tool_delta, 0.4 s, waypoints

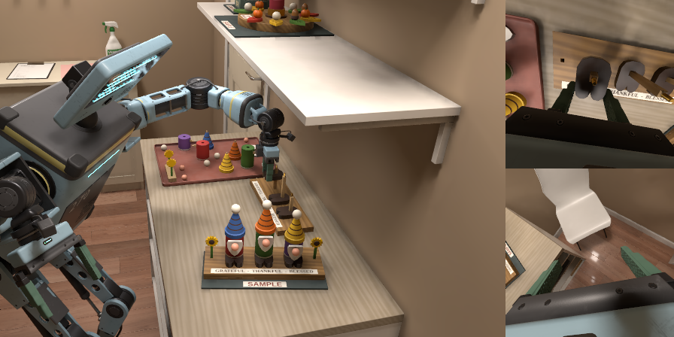R -312 652 689, 50 82 -28, -48 0 -88, 110. L 91 835 1509, 1 100 0, 20 0 -98, 51. Base. Camera 920, 2 48 88, 100 -5 0

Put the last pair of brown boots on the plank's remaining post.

R500500500 L499500545500500500491 B500500500
